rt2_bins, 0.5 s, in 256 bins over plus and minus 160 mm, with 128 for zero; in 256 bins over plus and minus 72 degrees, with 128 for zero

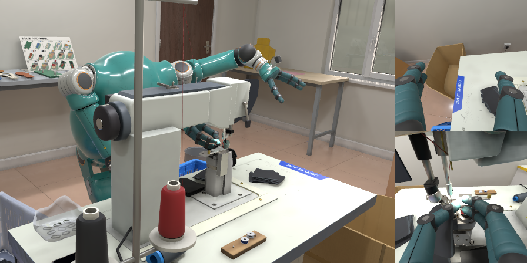R 541 28 185, 95 4 -30, 5 -100 2, 2, tips 0 -10 145, 12 9 146, -12 9 146. L 564 393 330, 80 25 -55, 11 -96 -27, 126, tips 0 75 145, 12 -74 147, -12 -74 147. Base. Camera 1416 -832 586, -71 64 -29, 65 76 6

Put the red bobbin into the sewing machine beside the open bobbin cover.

0 123 126 128 127 127 128 244 128 126 128 128 130 128 128 130 128 128 128 128 128 128 128 0 128 128 128 128 128 128 128 128 128 128 128 128
